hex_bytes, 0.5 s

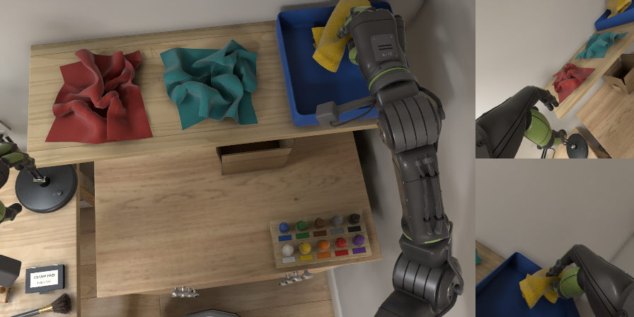R 190 587 420, -8 77 63, -10 -64 77, 1, tips 6 34 124, 24 46 124, 8 54 127, -10 43 56, -22 42 51. L -318 602 158, -2 98 22, -13 21 -97, 48, tips 15 -15 124, 24 -78 125, 6 -78 125, -9 -41 66, -21 -39 60. Base. Camera 1044, 1 95 32, 100 -1 0

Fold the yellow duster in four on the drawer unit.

7FD7AC7EC8407E7802FFF8008008008008008008008008008008008008008008008008008008008008007FD800800800800800800800800800800800800800800800800800800
